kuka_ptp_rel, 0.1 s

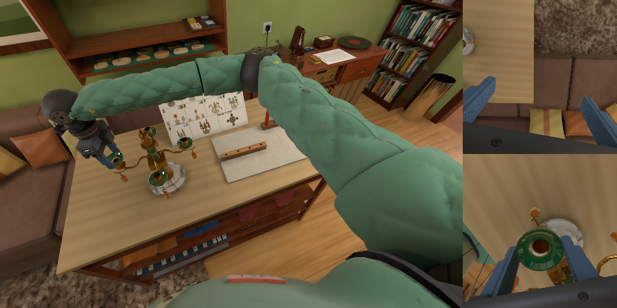R joints 86 -4 -94 94 -95 90 9, 584 282 221, 1 -4 -100, 100 -2 1, 55. L joints 20 110 -7 110 114 -95 16, 538 598 557, 0 0 -100, 0 100 0, 110. Torso joints 744. Base. Head -9 50. Camera 137 -61 703, 63 -8 -78, -16 -99 -3

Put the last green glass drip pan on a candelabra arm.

R: PTP_REL {A1 -0.18, A2 0.03, A3 -0.19, A4 -0.04, A5 -0.20, A6 -0.16, A7 -0.04}
R: GRIP(45.4)
L: PTP_REL {A1 0.05, A2 -0.01, A3 -0.04, A4 0.00, A5 0.00, A6 -0.01, A7 -0.01}
